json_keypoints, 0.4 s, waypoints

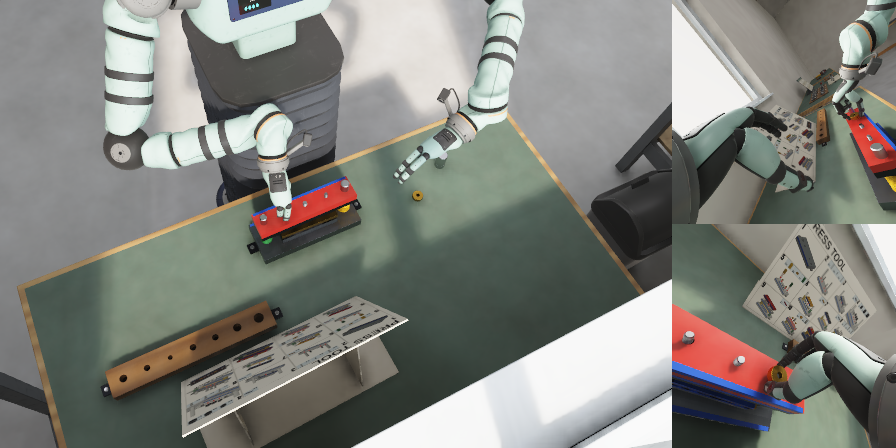R 372 -120 128, 0 -1 -100, 95 -31 0, 14, tips 15 20 104, 14 55 106, 6 38 52. L 456 126 253, 0 -53 -85, -37 79 -49, 69, tips 13 2 105, 20 -80 105, 5 -81 105. Base. Camera 924 -313 1229, -39 23 -89, 44 90 4
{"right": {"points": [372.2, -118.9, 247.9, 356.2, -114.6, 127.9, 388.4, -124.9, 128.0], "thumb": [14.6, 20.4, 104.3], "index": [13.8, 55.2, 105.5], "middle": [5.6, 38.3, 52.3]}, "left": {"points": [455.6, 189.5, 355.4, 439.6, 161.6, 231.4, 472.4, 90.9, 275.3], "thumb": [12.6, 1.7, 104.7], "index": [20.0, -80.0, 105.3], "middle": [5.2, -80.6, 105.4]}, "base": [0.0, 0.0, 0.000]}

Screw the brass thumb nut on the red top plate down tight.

{"right": {"points": [372.9, -119.6, 247.7, 353.6, -123.4, 127.7, 392.2, -117.0, 127.7], "thumb": [14.1, 15.9, 104.5], "index": [14.7, 59.6, 105.7], "middle": [5.6, 37.9, 53.2]}, "left": {"points": [455.3, 188.5, 355.7, 439.4, 160.9, 231.7, 472.1, 90.2, 275.4], "thumb": [12.4, 2.6, 104.9], "index": [20.0, -81.0, 105.4], "middle": [5.1, -80.4, 105.4]}, "base": [0.1, 0.2, 0.000]}
